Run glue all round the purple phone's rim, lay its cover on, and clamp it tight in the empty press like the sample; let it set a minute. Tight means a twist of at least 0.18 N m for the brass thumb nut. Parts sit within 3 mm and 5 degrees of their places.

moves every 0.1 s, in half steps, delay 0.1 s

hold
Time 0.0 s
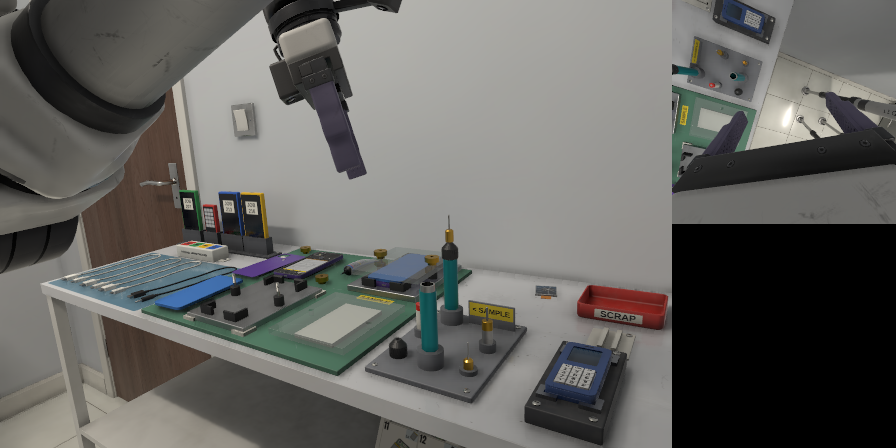C512 R506508370524595480491482402110e517464295

Re510514505
Re521534511
Re527544518
Re521536513
hold
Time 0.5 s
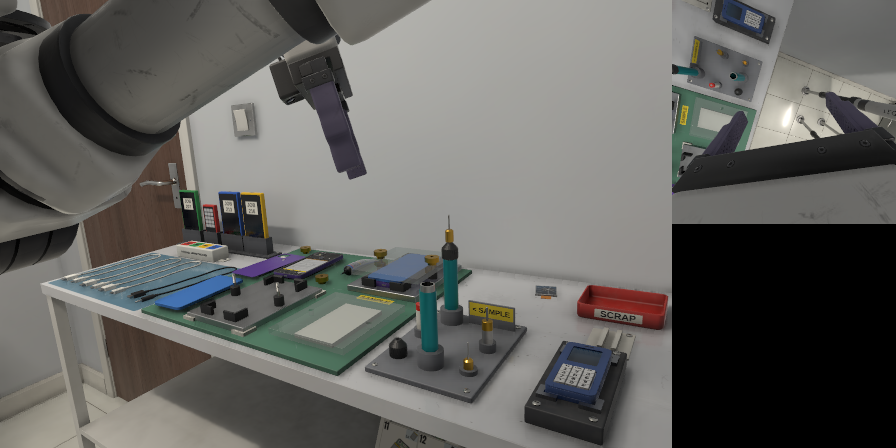C512 R506508370524595481491482402110e520470297

hold
hold
B501504500
B503510500
B506517500
B508523500
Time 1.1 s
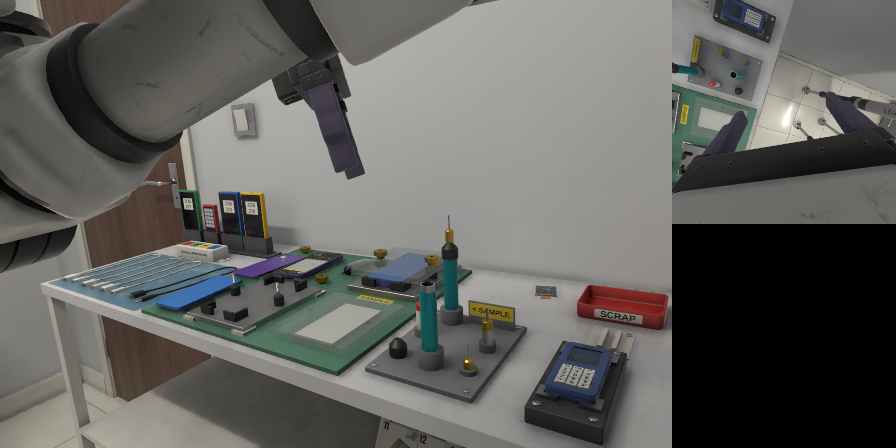C512 R505508371524595481491482402110e520472299

B509528500
B510532500
B512536500
B513539500
B513541500
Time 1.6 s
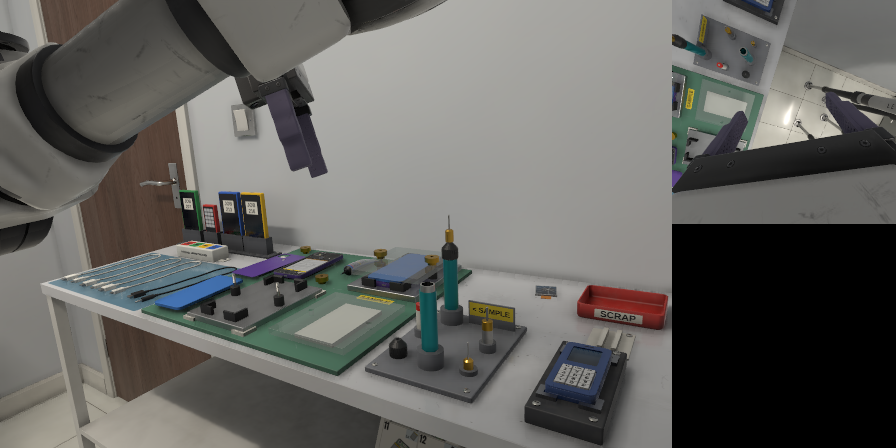C512 R493508383524595481491482402110e509472311

B513542500
B513541499
B513540499
B512537500
B511533500
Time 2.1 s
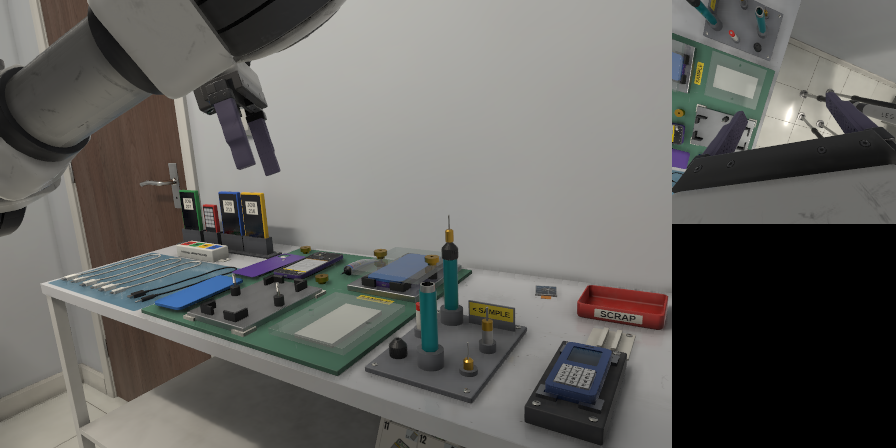C512 R477508400524595480491482402110e492472327

B509529500
B508524500
B506518500
B504511500
hold
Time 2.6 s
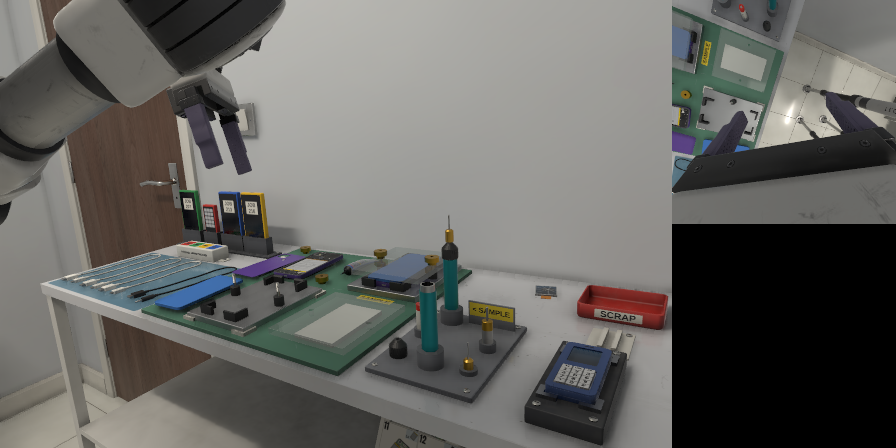C512 R467508410525595480491482402110e482472338

hold
hold
hold
hold
hold
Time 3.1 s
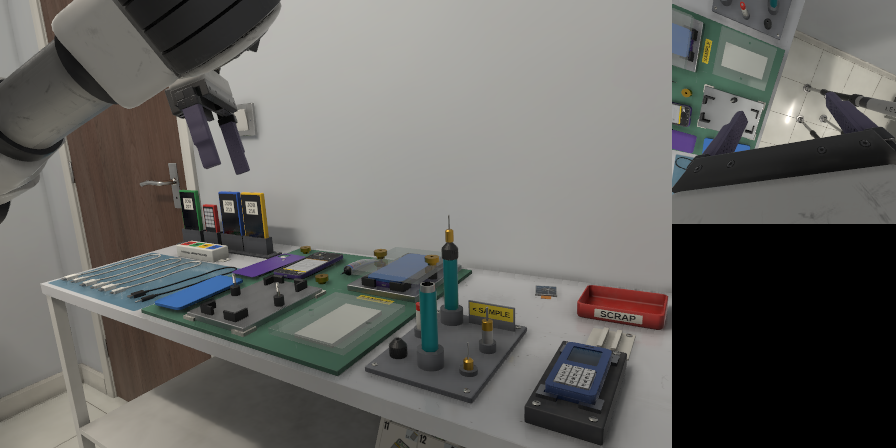C512 R466508411524595480491482402110e481472339

hold
R507508514500494502490e496488504
R514516531500488504500e493474510
R525526552499480508500e495466522
R534534570501472512500e510488539
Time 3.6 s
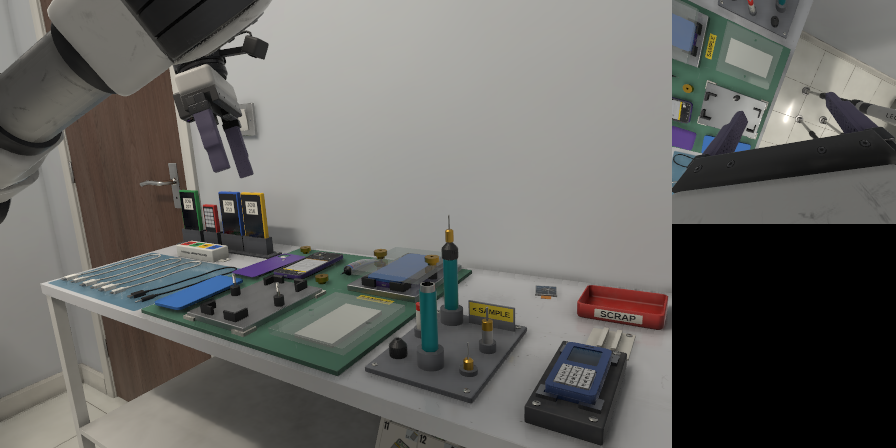C512 R467510414524595481495482402110e480469340

R539542581503468512500e525520554
R539544583503468512500e532540560
R539544585501468512500e532544564
R541544585501466512500e528544566
R541544585501466512500e522538566
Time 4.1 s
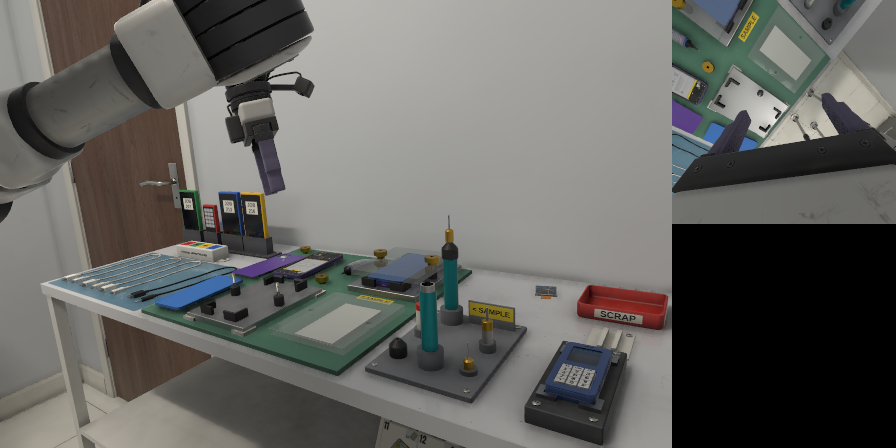C512 R477520435517598487524483404100e486473354

R539544585501466514500e512516563
R539544585503466514500e508512563
R539544585503468512500e508524567
R539544585503468512500e508538569
R539544583501466512500
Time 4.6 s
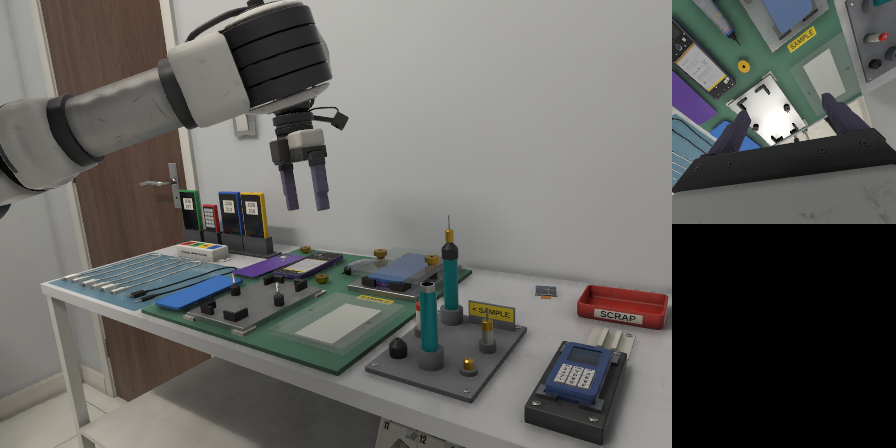C512 R488533460507599492556489418100e489480372

R539544583501466512500
R539544583501468512500
R537544581501468512500e487532581
R533540572501472512500
R525528552501480508500
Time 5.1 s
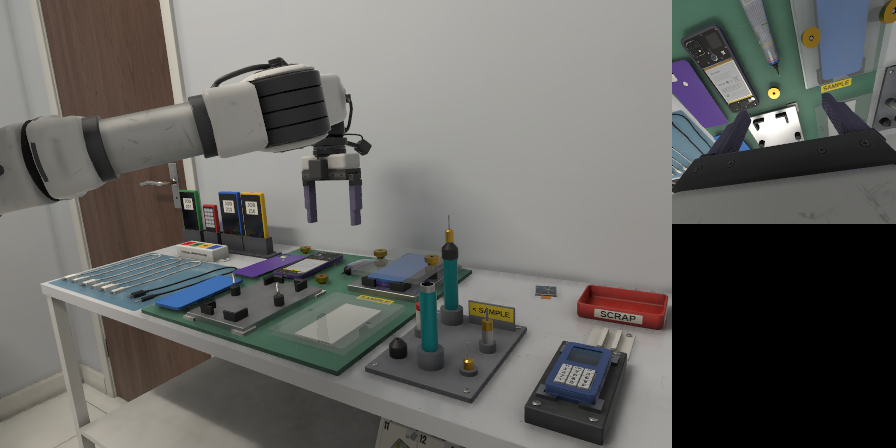C512 R498544481497600493579497438100e488491393

R514518531502486504500
R507508516
R503504508502498500500
hold
R500502502
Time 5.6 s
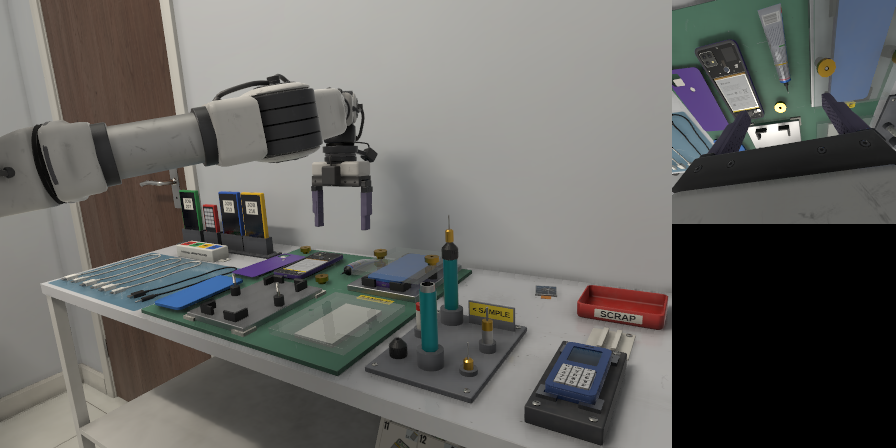C512 R501547488495600493584501445100e486494403

hold
R500500500
R502502500500500500460
R504512504500500500460
R507528509500500500460
R513550515498500500500
R519564517498500498460e490524525
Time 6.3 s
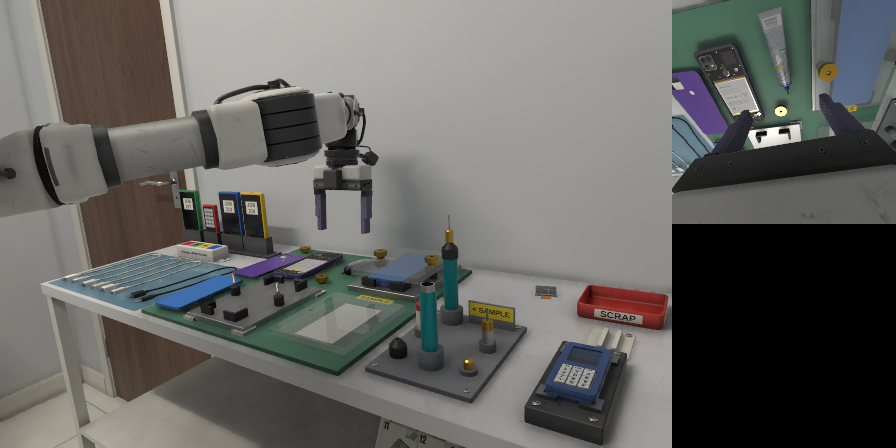C512 R502550489495600493584501445086e485496404

R515568515498500498461
R511560509
R504550506
R502540502
R500530500
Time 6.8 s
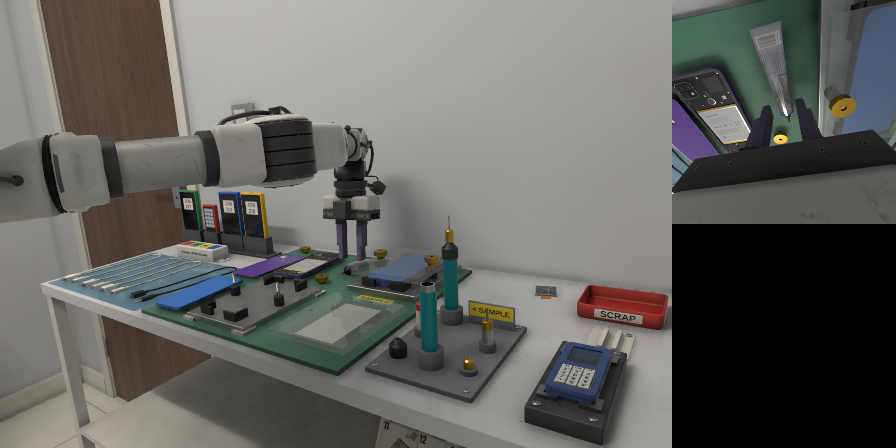C512 R505566492495600492584499445033e483504409

R500520500
R500510500
hold
hold
hold
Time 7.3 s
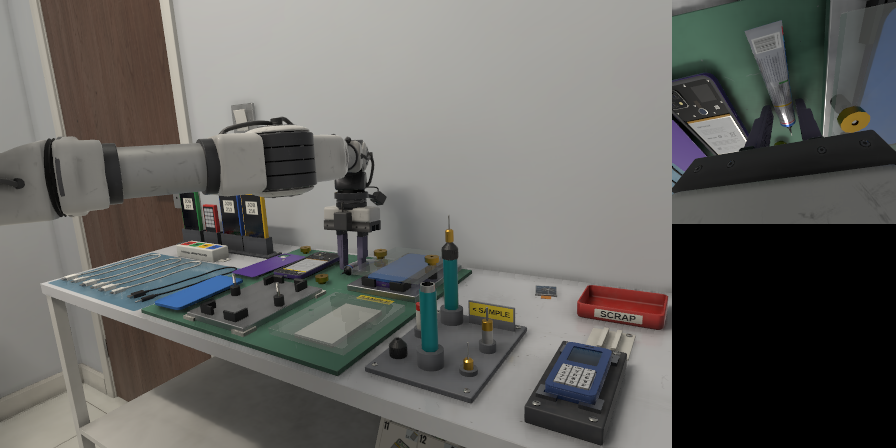C512 R505571492496600492584499445033e483507409

R500500500500500500497
hold
R500500500500500500497
R500500500500500500497
hold
R500500500500500500497
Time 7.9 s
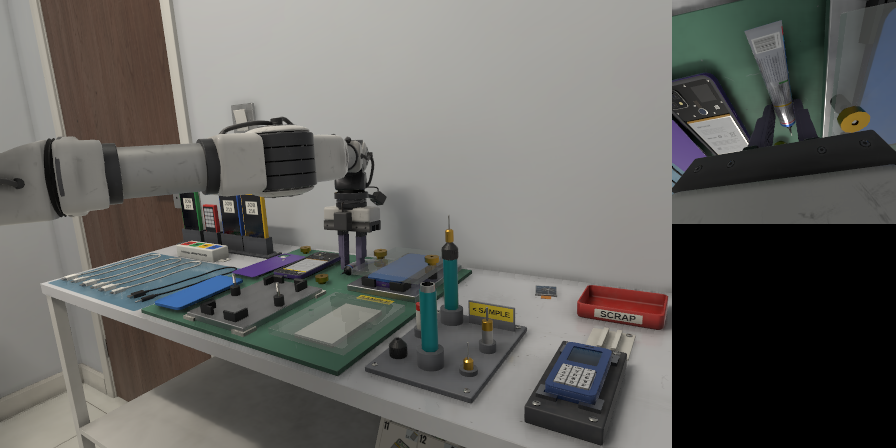C512 R505571492496600492584499445027e483507409

hold
R500500500500500500497
hold
R500500500500500500497
R500500500500500500497
R500500500500500500497
R500500500500500500497
R500500500500500500497
R500500500500500500497
R500490500500500500497
R500472500500500500497
R494446500504500498497e509468485
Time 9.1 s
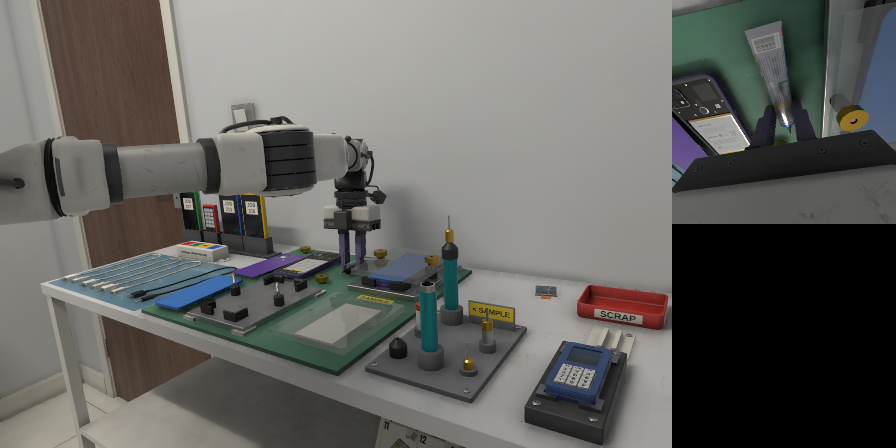C512 R505570492496600492584499445024e483506409

R484424501510500493497e514452467
R470426502517502487500
R452450505525502484500
R443472506529502480497
R439486506531502478497
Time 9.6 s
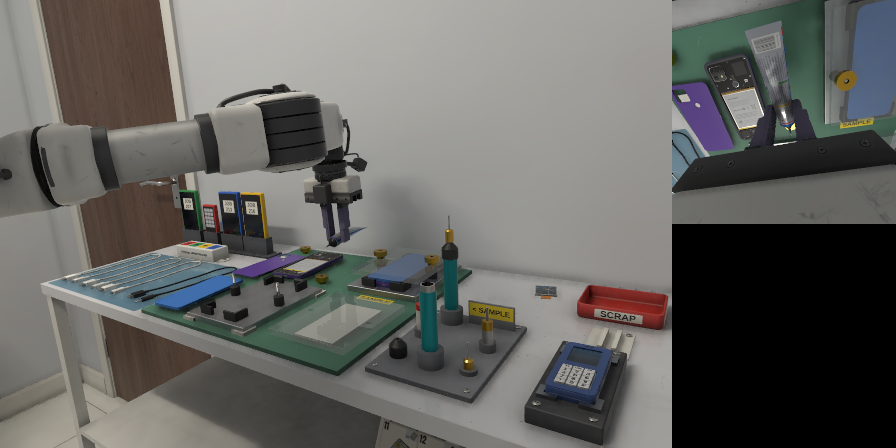C512 R497554493506600507583499444024e487497399

R439490506531502478497
R440492504531502480497
R438492504531500480497e506492464
R438490504531500478497
R440488504531502478497
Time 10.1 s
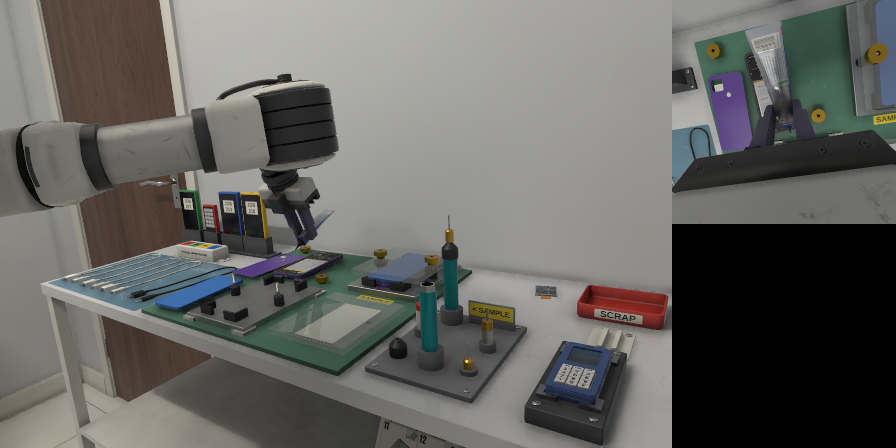C512 R481552494526590535582499443024e491496386

R440490504531502480497
R440490504529502480497
R440488504529502478500
R438486504532502476497
R438486504531502478497
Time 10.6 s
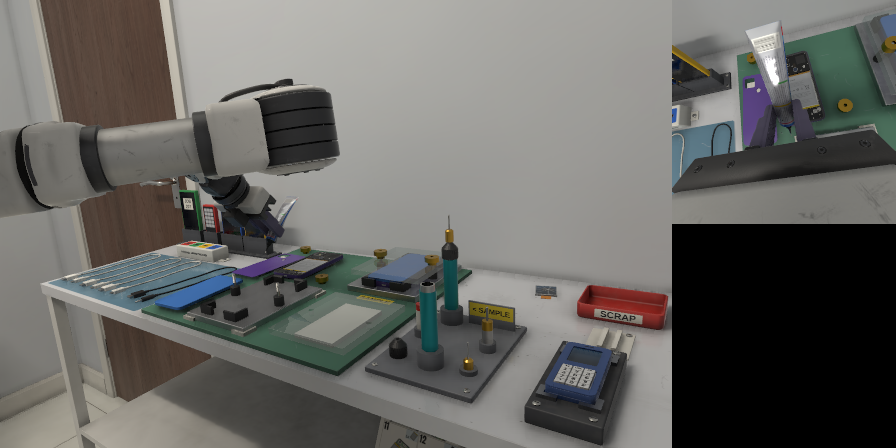C512 R465549494543570558581499441024e491497385

R448488503527502482500
R464492502519502487500
R478494501513502491500
R488496499506500494500
R494498500
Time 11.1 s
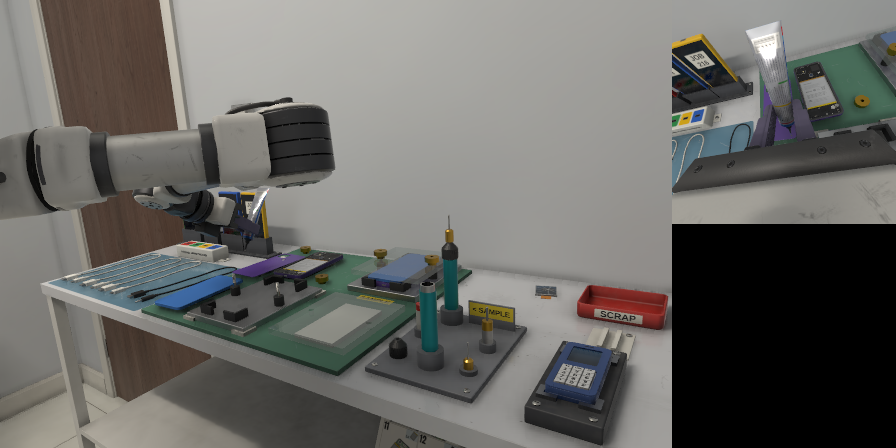C512 R454547495551552568580500440024e489501393

hold
R500500500502500500500
hold
hold
hold
R511504509
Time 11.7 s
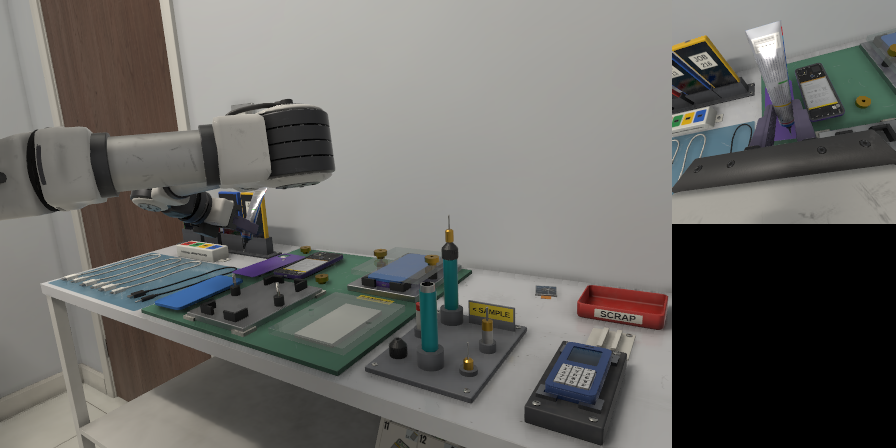C512 R453546495552550570580500440024e489502393

R525508520
R538512529
R548514533
R552514535
R550514535
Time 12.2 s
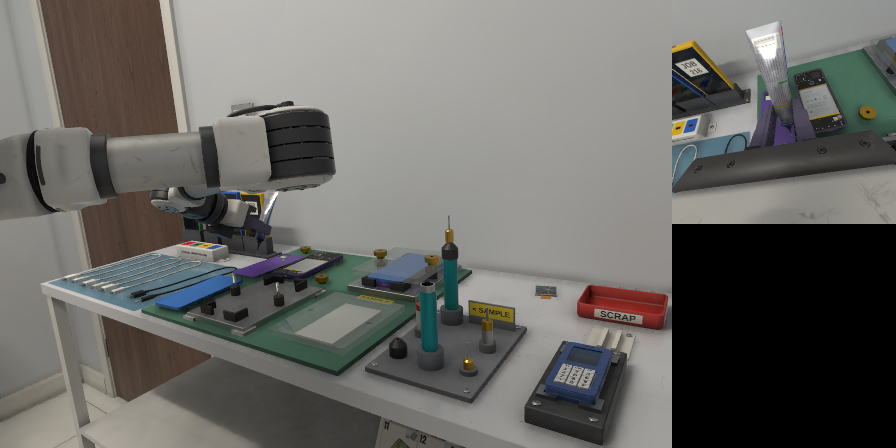C512 R461549500552550569580500440024e489503392

R550514537
R550514537500500500500
R548514535
R544516531
R529516520
